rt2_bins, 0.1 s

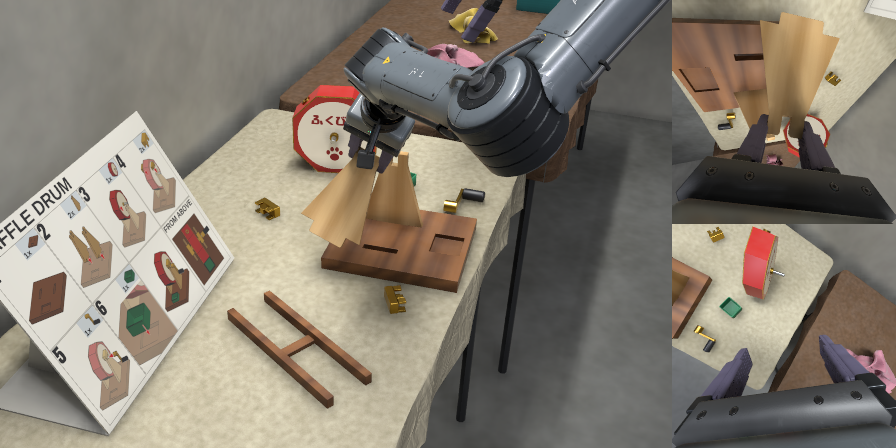R 223 -427 289, 46 -7 -88, 33 -91 24, 94. L 394 -29 196, 14 -53 -84, 89 -31 34, 43. Base. Camera 391 1131 814, 4 -84 -54, -100 -5 0

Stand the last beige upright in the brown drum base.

0 128 128 128 128 128 128 0 121 122 127 122 147 129 165 128 128 128
